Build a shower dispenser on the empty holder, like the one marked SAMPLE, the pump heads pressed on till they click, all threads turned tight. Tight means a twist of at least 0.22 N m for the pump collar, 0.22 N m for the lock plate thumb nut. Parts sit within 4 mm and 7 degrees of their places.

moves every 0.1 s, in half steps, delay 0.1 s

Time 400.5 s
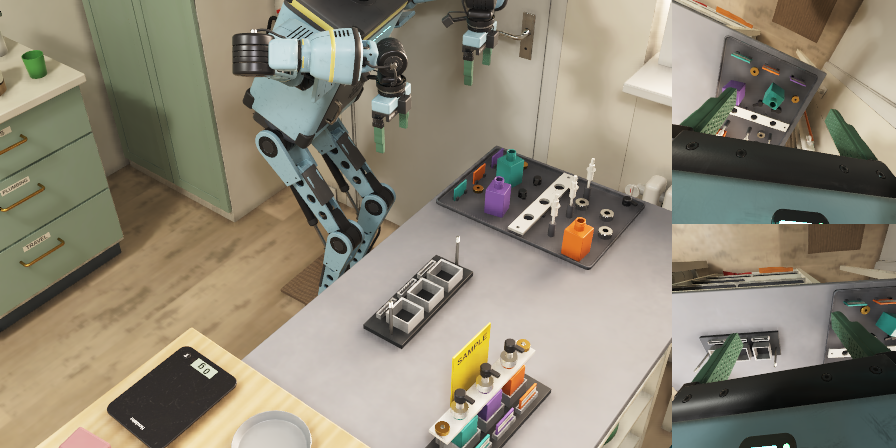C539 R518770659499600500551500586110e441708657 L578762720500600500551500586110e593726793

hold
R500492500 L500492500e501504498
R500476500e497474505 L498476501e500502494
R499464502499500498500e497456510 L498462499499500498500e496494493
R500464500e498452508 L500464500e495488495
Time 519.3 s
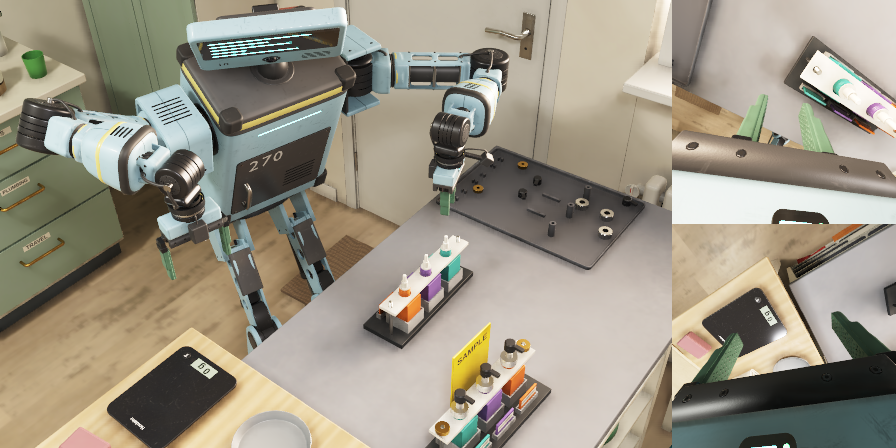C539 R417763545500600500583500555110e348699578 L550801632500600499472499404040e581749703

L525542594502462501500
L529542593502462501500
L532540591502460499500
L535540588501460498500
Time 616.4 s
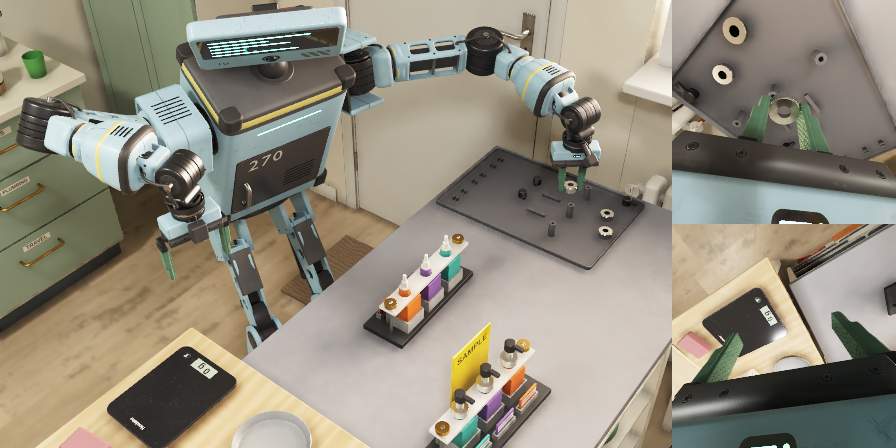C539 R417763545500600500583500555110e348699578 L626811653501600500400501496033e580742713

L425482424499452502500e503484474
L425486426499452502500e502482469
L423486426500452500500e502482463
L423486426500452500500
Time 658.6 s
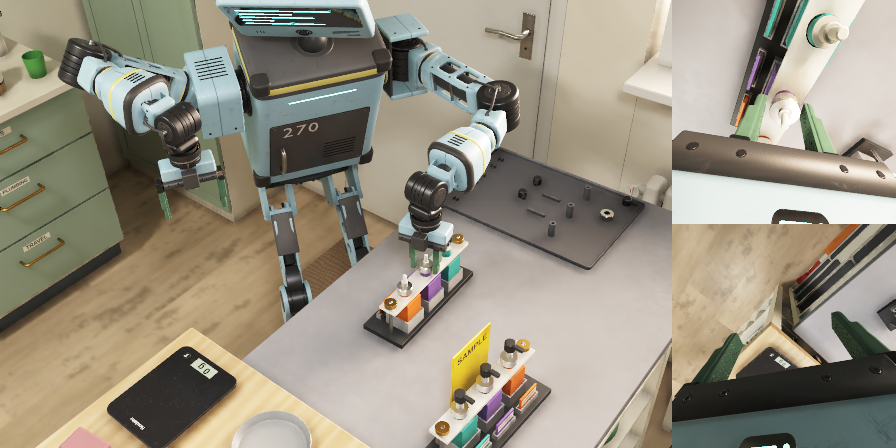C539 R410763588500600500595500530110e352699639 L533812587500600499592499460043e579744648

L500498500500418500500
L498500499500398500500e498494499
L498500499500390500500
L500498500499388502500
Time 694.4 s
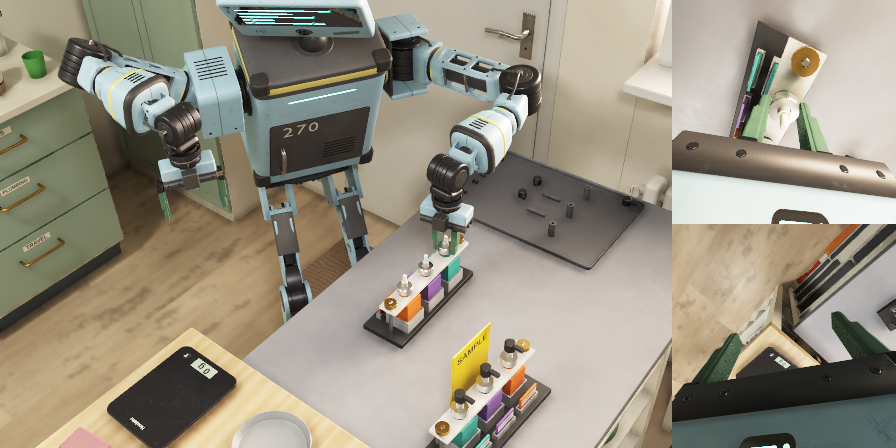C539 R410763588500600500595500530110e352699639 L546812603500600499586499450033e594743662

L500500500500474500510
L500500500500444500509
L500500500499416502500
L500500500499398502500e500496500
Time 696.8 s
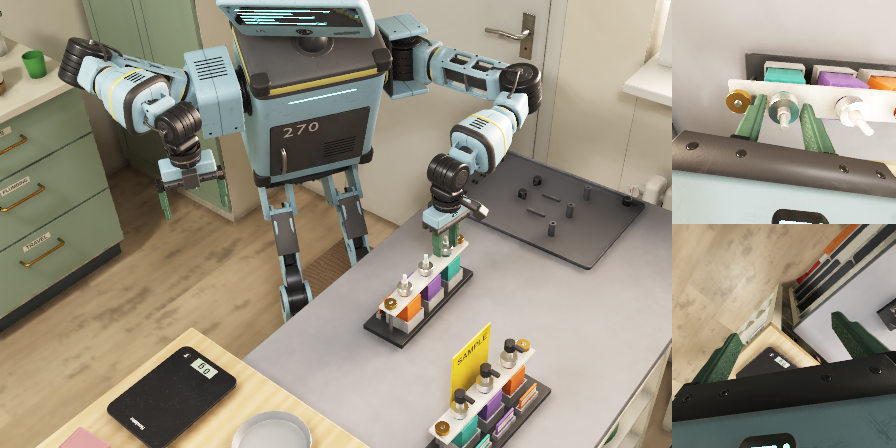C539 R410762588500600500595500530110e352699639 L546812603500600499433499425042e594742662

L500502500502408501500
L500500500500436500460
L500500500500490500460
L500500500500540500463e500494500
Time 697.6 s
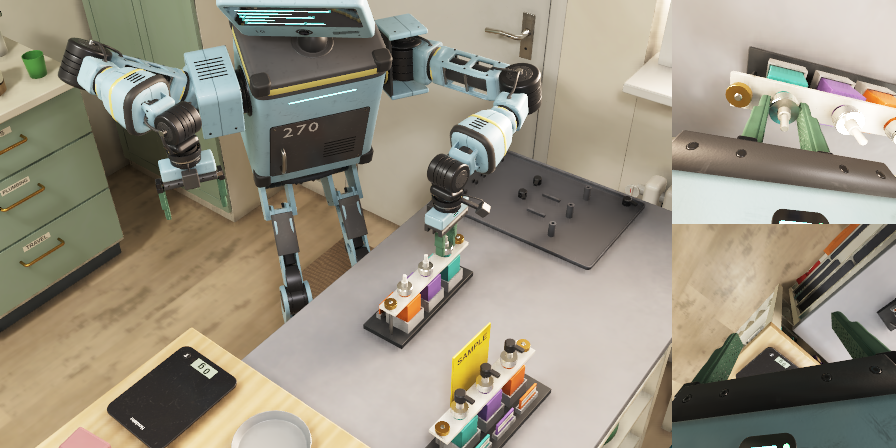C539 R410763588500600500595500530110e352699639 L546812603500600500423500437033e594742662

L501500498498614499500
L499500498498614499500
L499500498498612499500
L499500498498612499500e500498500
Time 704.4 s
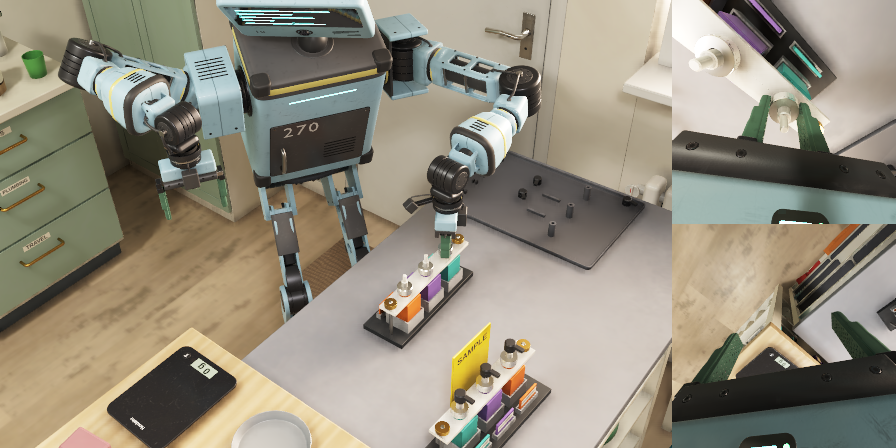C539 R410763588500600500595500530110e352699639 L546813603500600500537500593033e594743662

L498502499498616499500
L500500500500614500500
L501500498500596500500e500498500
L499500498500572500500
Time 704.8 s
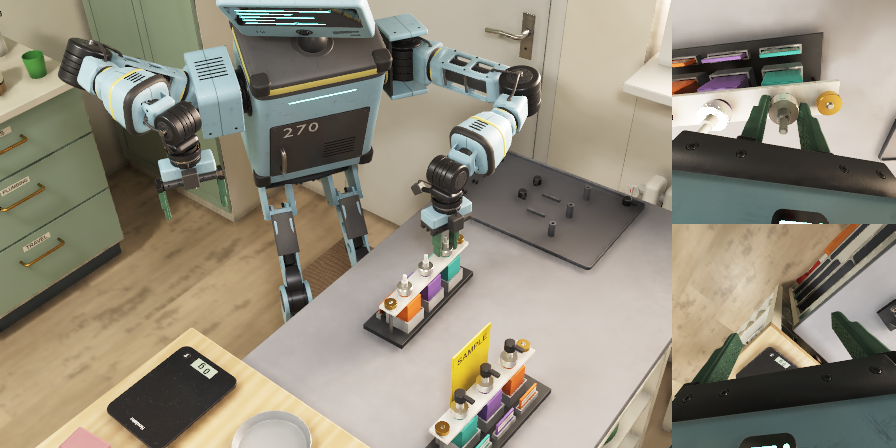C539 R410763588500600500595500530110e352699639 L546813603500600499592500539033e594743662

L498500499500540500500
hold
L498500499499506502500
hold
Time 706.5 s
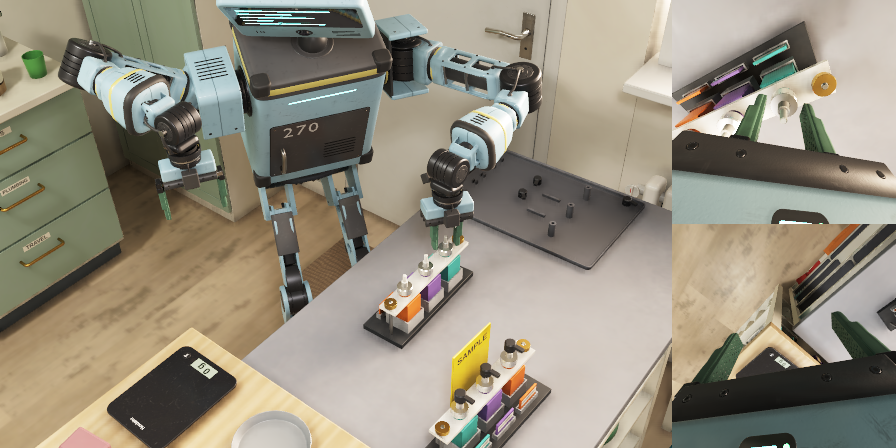C539 R410763588500600500595500530110e352699639 L546805604500600500597500524043e595739664

L523462562500464500493e534476552
L530486582500452500500e540486567
L533506594502444501500e547502581
L536520599502440501500e543512586
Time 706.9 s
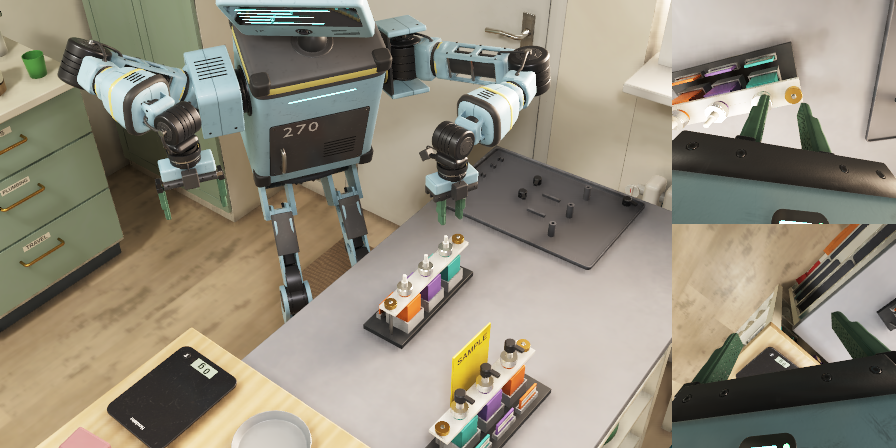C539 R410763588500600500595500530110e352699639 L552798619500600499586500551036e604736678

L538524597502440501500
L541530594502442501500
L546532593502442501500
L549528590502440501500
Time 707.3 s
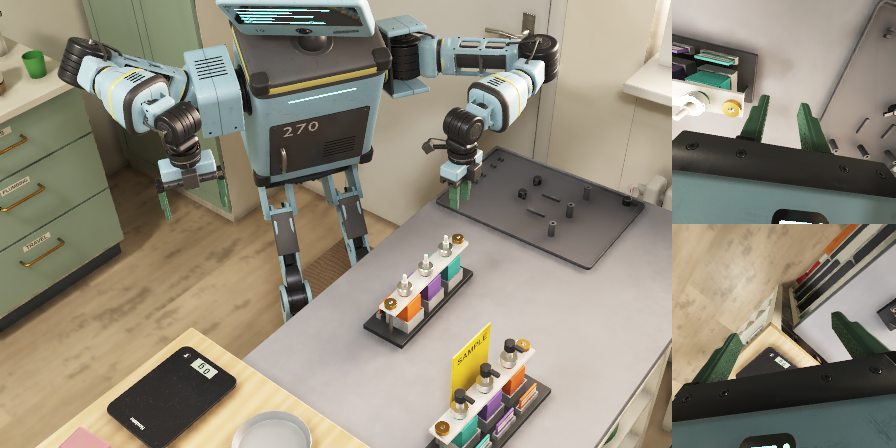C539 R410763588500600500595500530110e352699639 L560804640500600500555500583036e612740700

L553530587502440501500
L558530584502440499500
L563528581501440498500
L566530578500440500500
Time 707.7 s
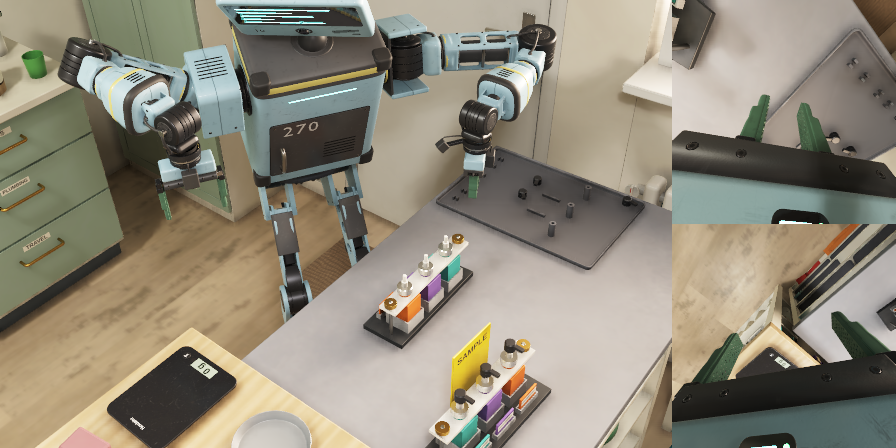C539 R410763588500600500595500530110e352699639 L572810659500600500512500599036e613745726

L567530576500440500500
L569530574502440501500e463516608
L574528572502440499500e461518601
L577528568501440498500e460516587
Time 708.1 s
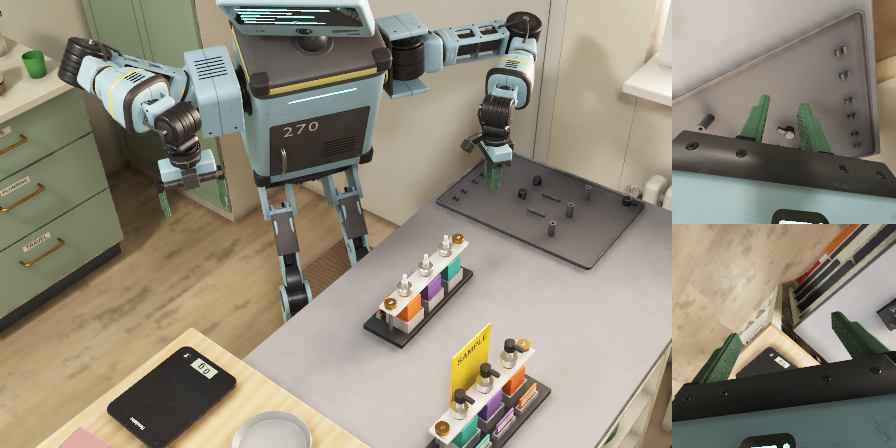C539 R410763588500600500595500530110e352699639 L588817675499600501467499594036e606749751

L578528566501442498500e459510578
L578530564500442500500e460506564
L579530562500444500500e466502549
L574524557501448498500e471504538
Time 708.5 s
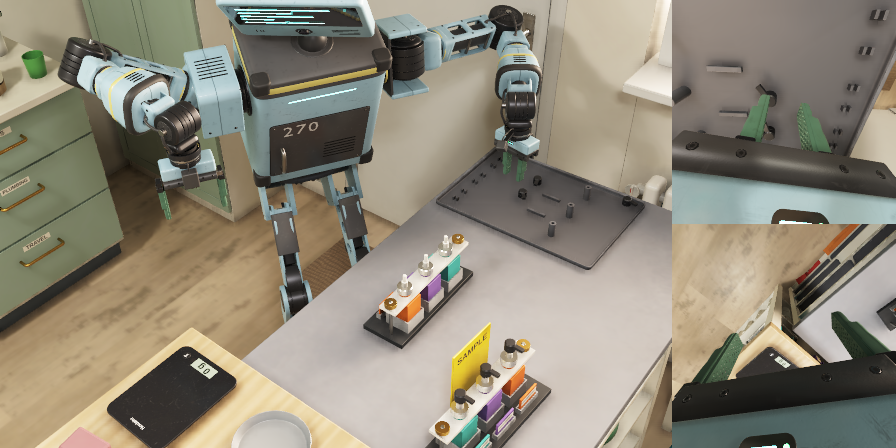C539 R410763588500600500595500530110e352699639 L605824690499600500429499570036e597751765

L564520548501454498500e478508527
L548516536501466498500
L536510522501478498500
L523508514500486500500
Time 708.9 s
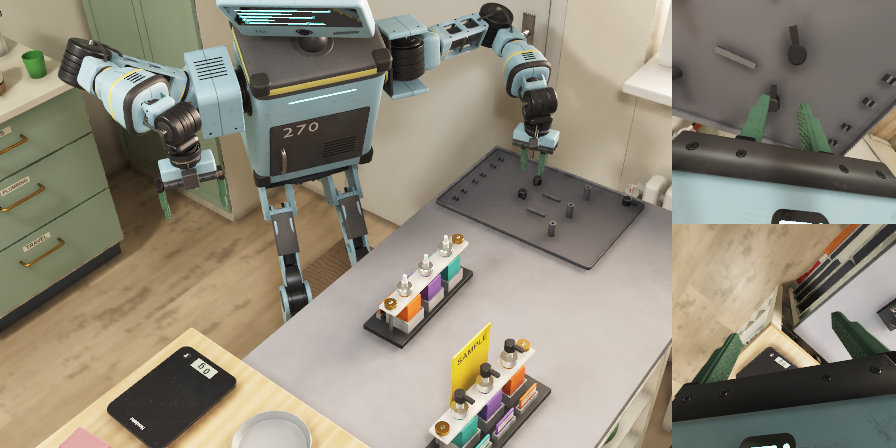C539 R410762589500600500595500530110e352699639 L617828699500600500411500546036e594751769

L514506510500490500500
L509504506500494500500
L505502503501496498500
hold
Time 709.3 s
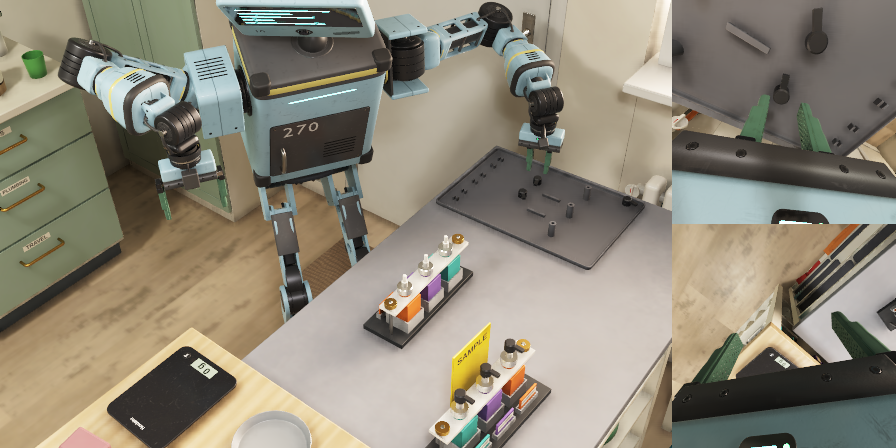C539 R410763588500600500595500530110e352699639 L620829701500600500408500539036e594751769

L500500500500500500500
hold
hold
L501508498
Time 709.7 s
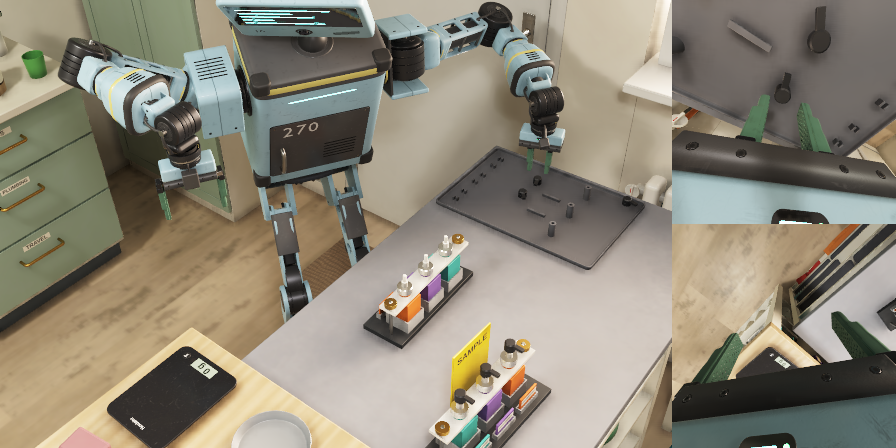C539 R410763588500600500595500530110e352699639 L620829701500600500408500539036e594751769

L501520498
L502534499500502500500
L502542501e509506488
L500536500e506508491
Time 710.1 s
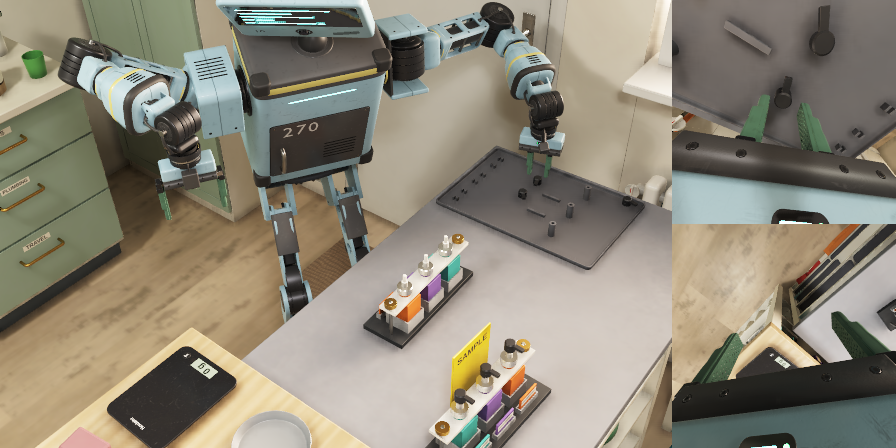C539 R410763588500600500595500530110e352699639 L621834701500600500408500540036e595752767

L500524500
L500512500
hold
hold
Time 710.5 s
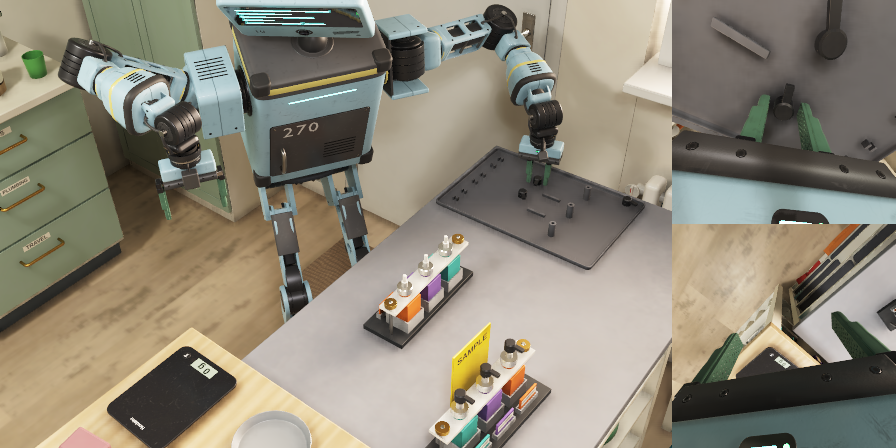C539 R410763588500600500595500530110e352699639 L621839701500600500408500540036e596752766

L500500500500500500465
hold
hold
hold
hold
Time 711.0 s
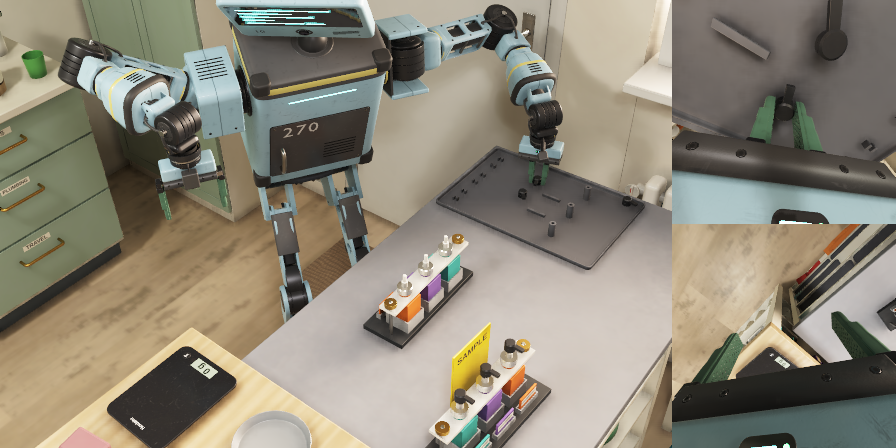C539 R410763588500600500595500530110e352699639 L621839701500600500408500540022e596752766

hold
L500488500
L497476497500502500500
L481466485500508500500
L464460472500514500500
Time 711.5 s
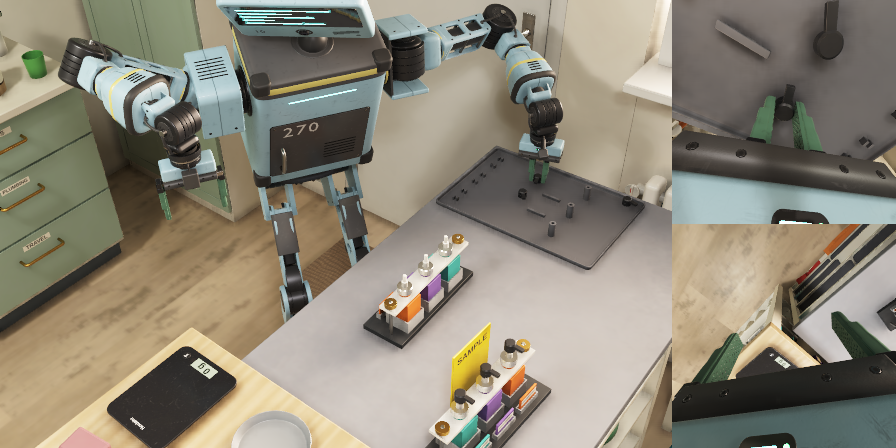C539 R410763588500600500595500530110e352699639 L620836700500600500409500541022e596751767

L443460456500522500500e510498486
L428462444499528502500e517504474
L422464436499532502500e528500458
L418468435500532500500e537494448
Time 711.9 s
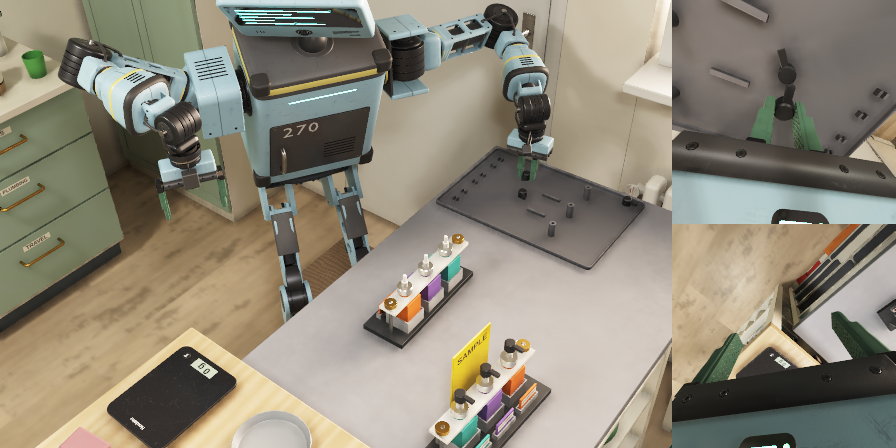C539 R410763588500600500595500530110e352699639 L609828691500600500416500554022e598751765

L419470433500534500500e540492436
L419472431499534502500e541492424
L422472429499534502500
L422470429500532500500
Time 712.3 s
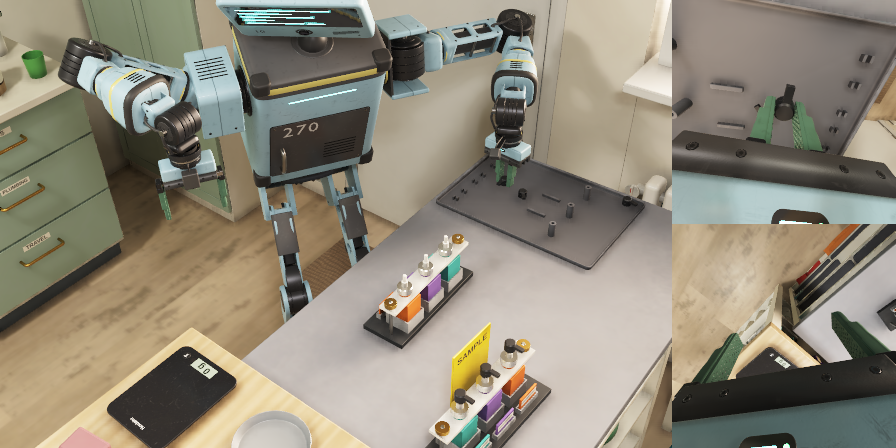C539 R410763588500600500595500530110e352699639 L589820675500600500435500576022e608749745

L422472427500532500500
L425472426499534502500
L427470425499534502500
L427470423498534501500e504468375
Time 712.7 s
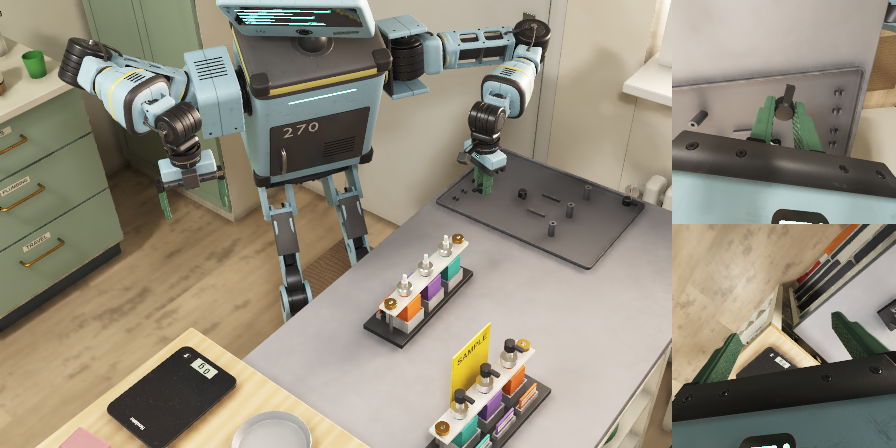C539 R410763588500600500595500530110e352699639 L572814659500600500456500590022e614745719

L430470421498534501500e492466376
L432470420500534500500e483470377
L433472418500534500500
L437472417500534500500
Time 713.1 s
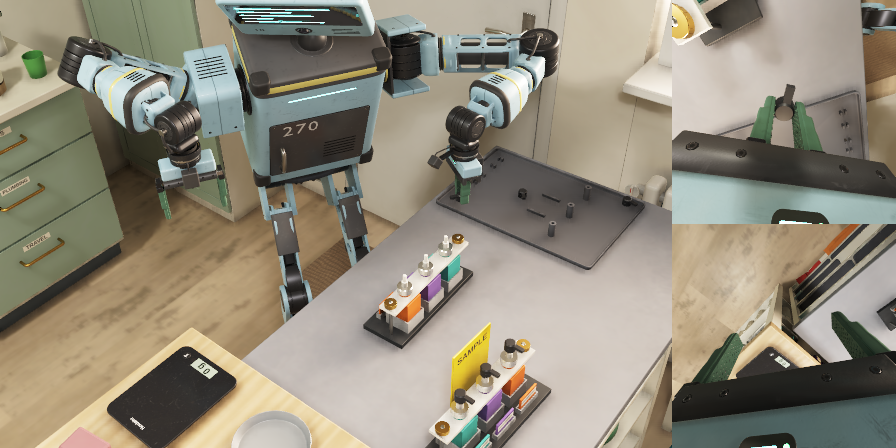C539 R410763588500600500595500530110e352699639 L557807642500600500480500598022e610738692

L440466414498534501500
L443470412499534502500
L448472409500534500500e447476411
L450472408498534499500
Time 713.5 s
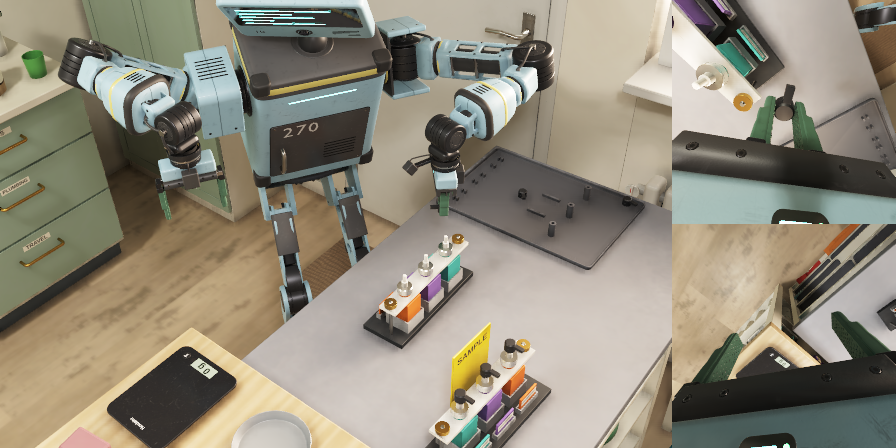C539 R410763589500600500595500530110e352699639 L544800623500600500506500600022e599734671

L452470407498534499500
L457472406500532500500
L457472404500532500500
L457472404498534499500
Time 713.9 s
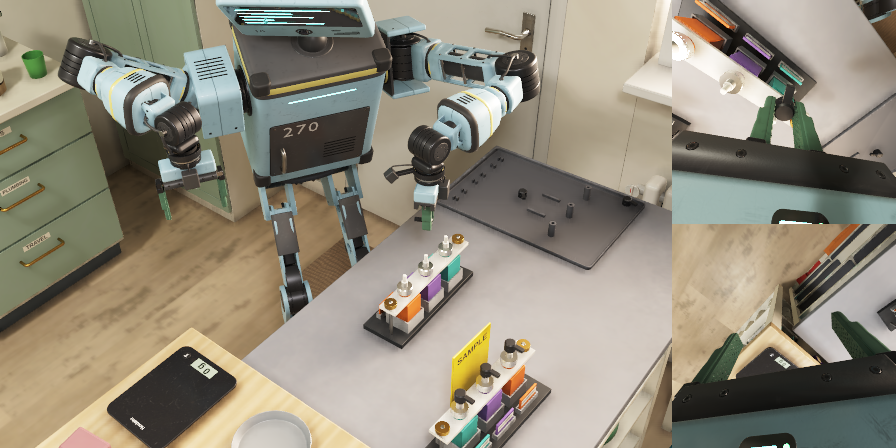C539 R410763588500600500595500530110e352699639 L534794602500600500531500595022e585732655

L457474404498534499500
L457480404498532499500
L462498411498530499500
L467514423498526499500
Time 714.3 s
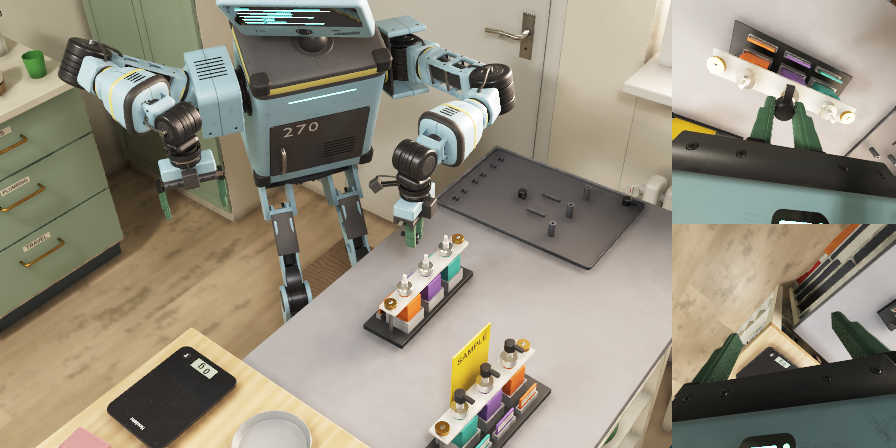C539 R410763588500600500595500530110e352699639 L524789581500600500554500584022e567733642

L479526447498518499500
L491532473498510499500
L499528489
L501520496
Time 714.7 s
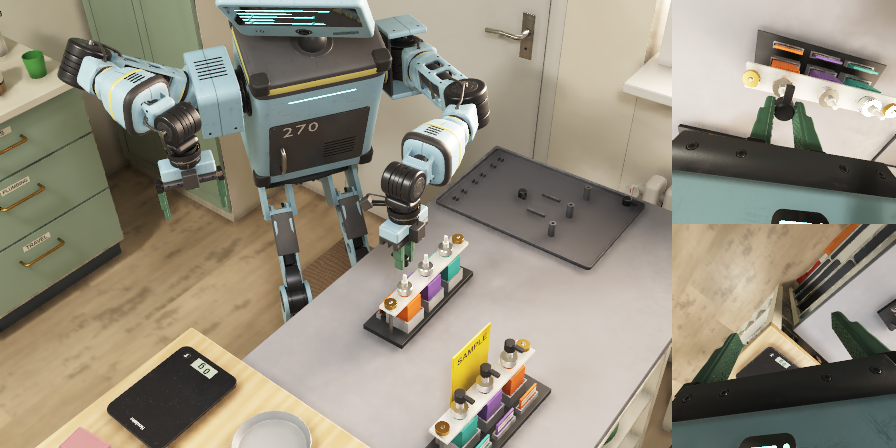C539 R410763588500600500595500530110e352699639 L520795572500600500564500577022e559737638

L502512499
L502508501
hold
hold
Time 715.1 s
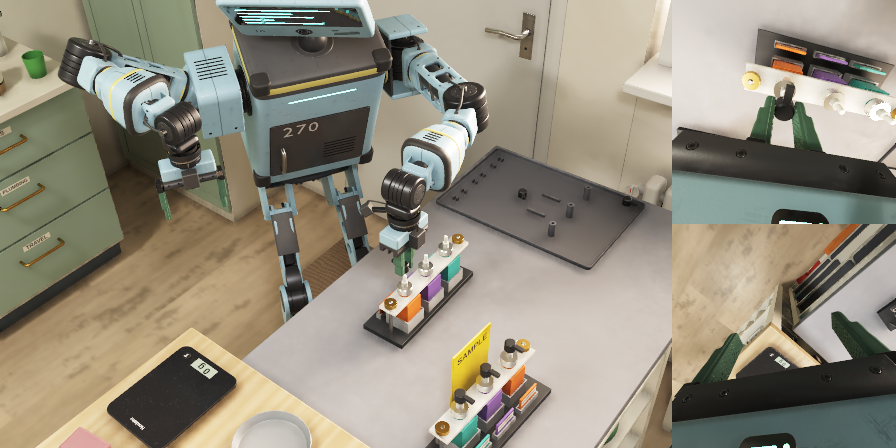C539 R410763588500600500595500530110e352699639 L520797571500600500563500577022e559738638

hold
L502508501
L502516501
L502520501
L502518501
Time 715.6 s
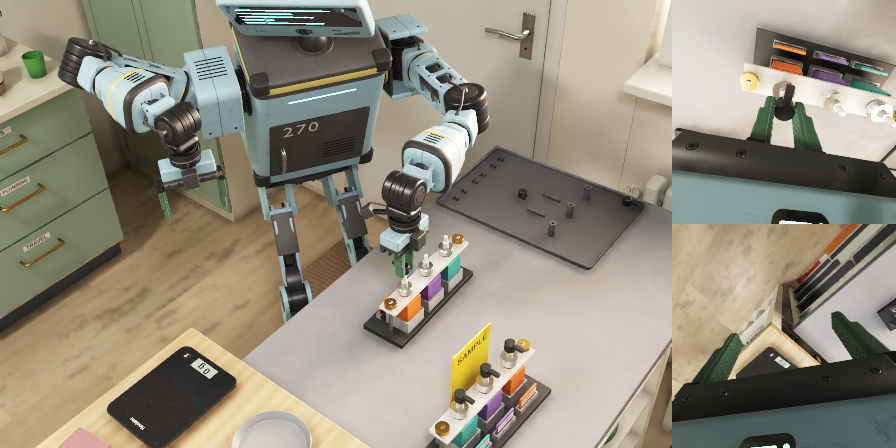C539 R410763588500600500595500530110e352699639 L520799572500600500563500577022e559739638

L500518500
L500520500
L500524500
L500526500501500498500
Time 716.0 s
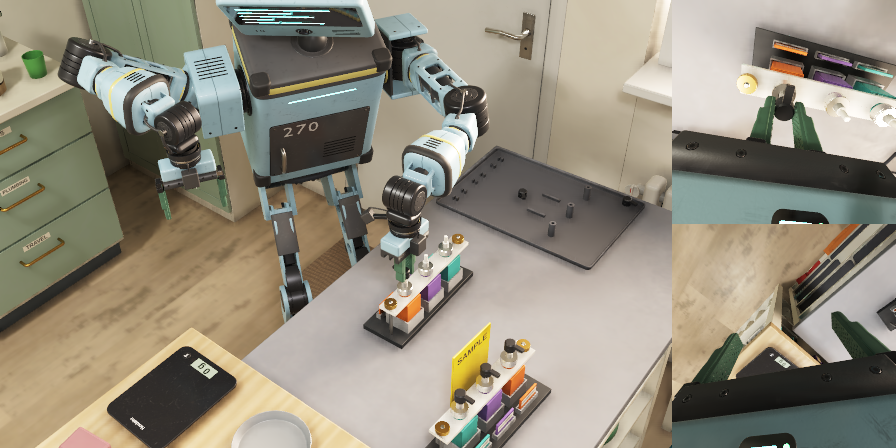C539 R410763589500600500595500530110e352699639 L521802571500600499563500577022e559741638

hold
L500516500
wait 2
L500508500
L500502500
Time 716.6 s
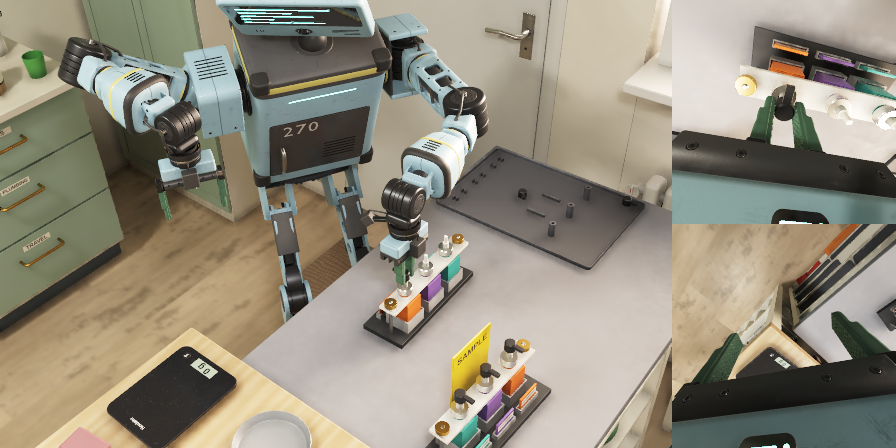C539 R410763589500600500595500530110e352699639 L521803571501600499563500577022e559741638

L500498500
L500496500
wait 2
L500498500500500500511
hold
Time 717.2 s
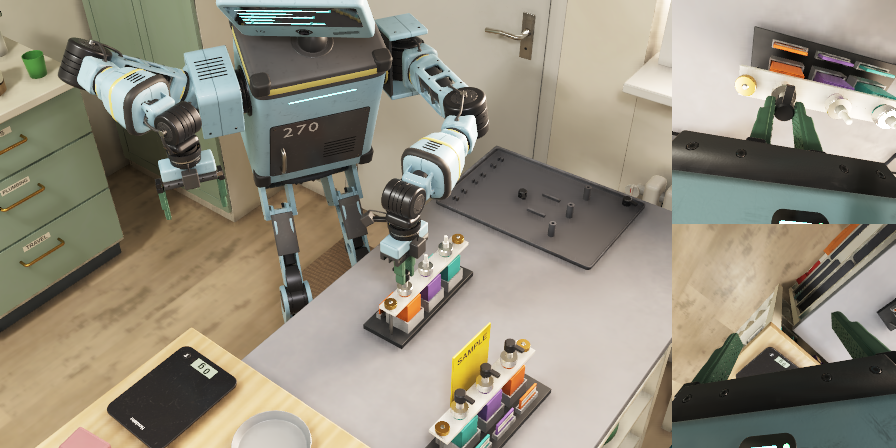C539 R410763588500600500595500530110e352699639 L521803571501600500563500577022e559741638

hold
hold
L500502500
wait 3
L500488500
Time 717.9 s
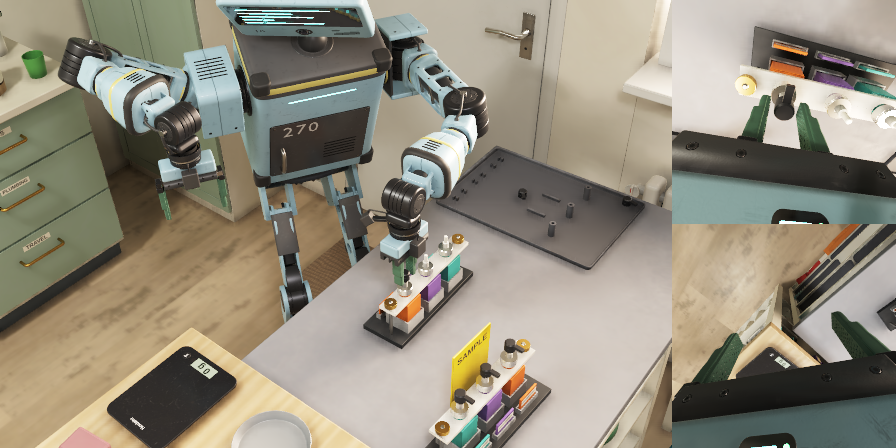C539 R410763588500600500595500530110e352699639 L521803571501600500563500577033e559741638

L499474502
L502458507500496500500e509470506
L506450516500492500500
L516458540500480500500
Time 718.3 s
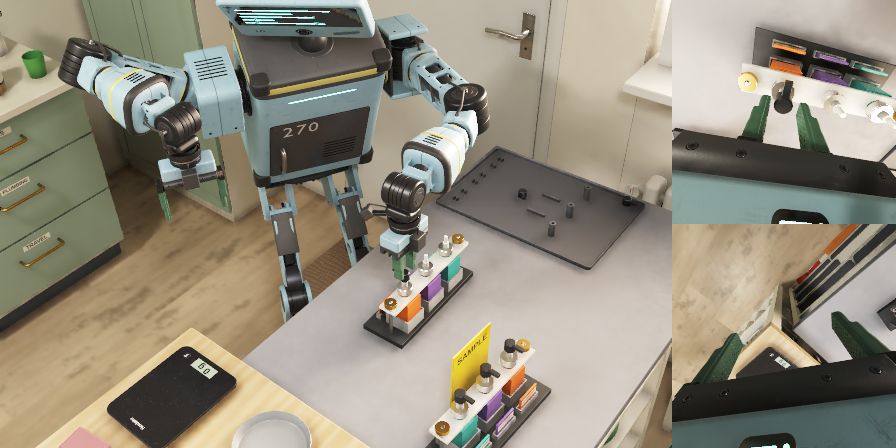C539 R410763588500600500595500530110e352699639 L521798572501600500562500578033e560738638

L524474564499468502503
L534494583499458502500
L539508595502452501500
L540518598502450501500
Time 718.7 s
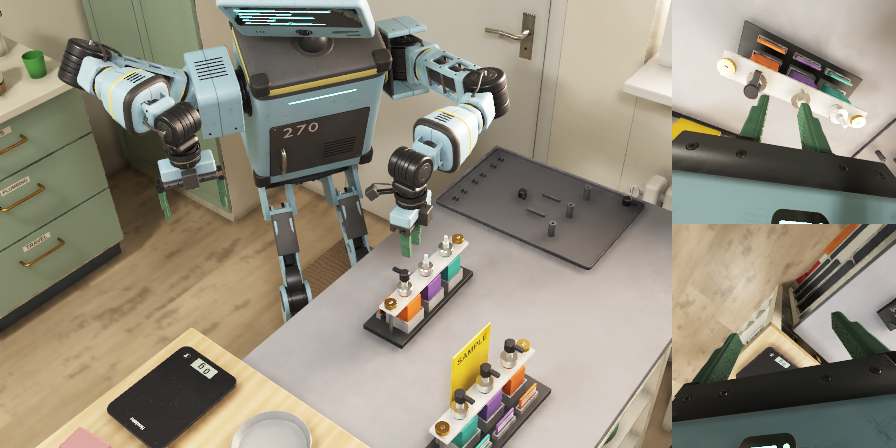C539 R410763588500600500595500530110e352699639 L527792587501600499540501592036e578732648

L540522598502450501500
L541524596502450501500e566496563
L543526594502450501500
L545526595502450501500
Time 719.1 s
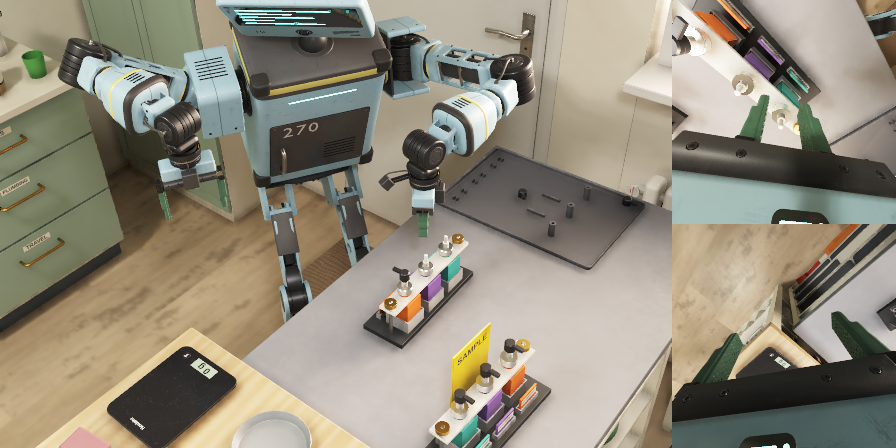C539 R410763588500600500595500530110e352699639 L536797608501600499503501600036e593732662

L549528594502450501500
L552526591502450501500
L553526589502450501500
L555524587502450501500e545516595
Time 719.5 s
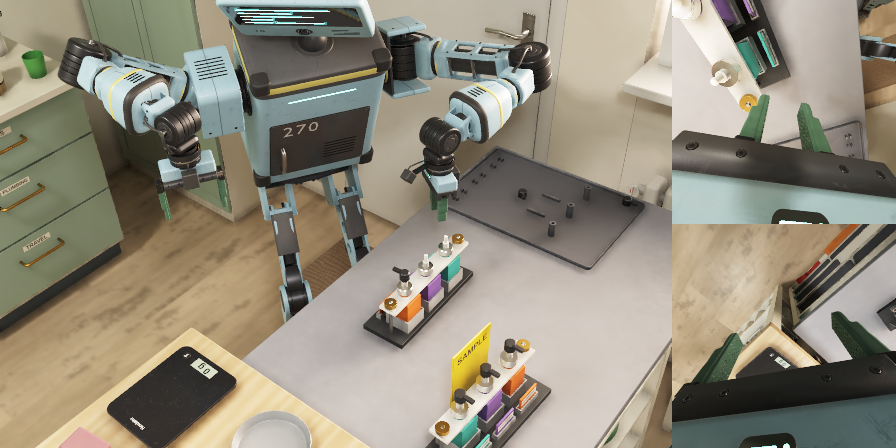C539 R410763588500600500595500530110e352699639 L547803628500600500466500594036e605735681

L560524584502450501500e541516604
L563524581500450500500e534522613
L566524580501450498500e525528616
L569526576502450499500e516528618
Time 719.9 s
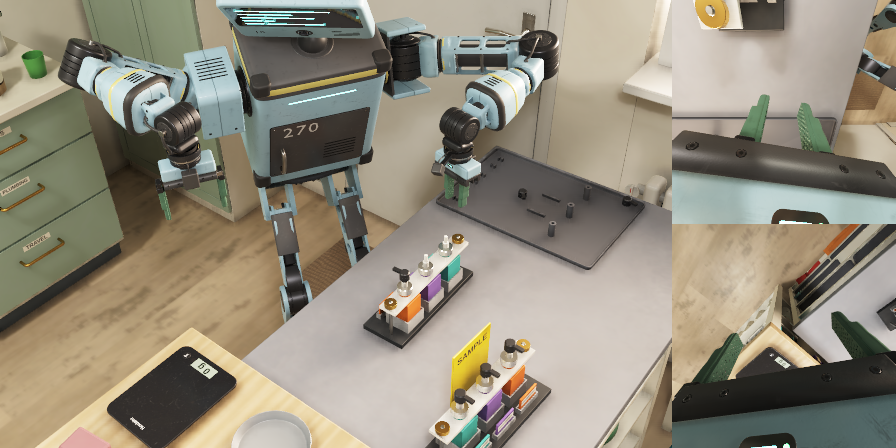C539 R410763588500600500595500530110e352699639 L560808647500600500433500574036e613740705

L574526573502450501500e504528623
L577526570500452500500
L579522567501452498500
L580524565502452499500
